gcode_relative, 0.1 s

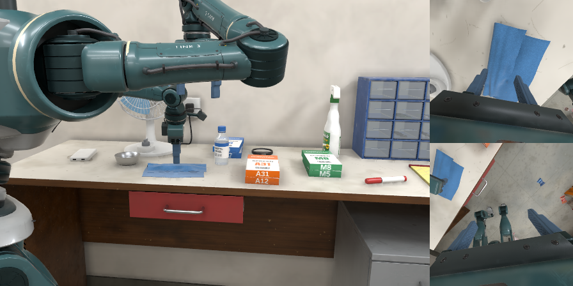R 380 -172 395, 0 0 -100, 0 -100 0, 110. L 532 85 162, 18 18 -97, -67 -70 -25, 58. Base. Camera -247 -827 469, 71 67 -22, 69 -72 1

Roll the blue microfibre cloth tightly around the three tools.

T2 G91 G1 X5.6 Y4.6 Z0.0 A-2.8 B2.8 C-0.1 S57.6
